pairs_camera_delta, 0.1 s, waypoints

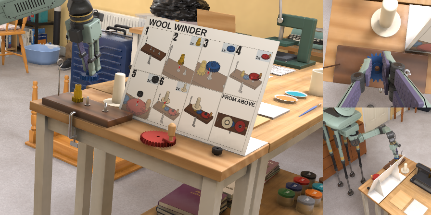R -207 -120 1452, 7 81 58, 87 24 -44, 17. Base. Camera 467, 10 -95 -29

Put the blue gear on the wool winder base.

position x=-1 y=+37 z=-10 rotation rx=-1.3 ry=+1.5 rz=+0.3 grip=-17 | base forward=+0 left=+0 turn_left=+0.0
